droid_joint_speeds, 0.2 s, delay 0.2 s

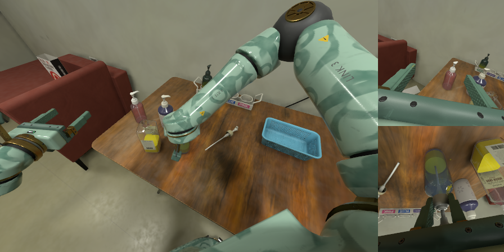R joints 119 18 -129 120 -151 88 103, 505 -123 143, 58 -18 -80, 29 96 0, 29. L joints 73 67 -81 121 -9 -34 -78, 592 218 260, 90 -42 -13, -42 -91 -2, 100. Torso joints 273. Base. Head -20 48. Camera 168 -27 556, 63 -23 -74, -34 -94 0

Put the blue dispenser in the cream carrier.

[0.41, 0.82, -0.23, 0.36, 0.05, -0.67, -0.71, 0.79, -0.03, -0.01, 0.01, -0.03, -0.05, 0.02, 0.02, 0.09, 0.008, 0.000, 0.000, 0.00, 0.00, 0.00]
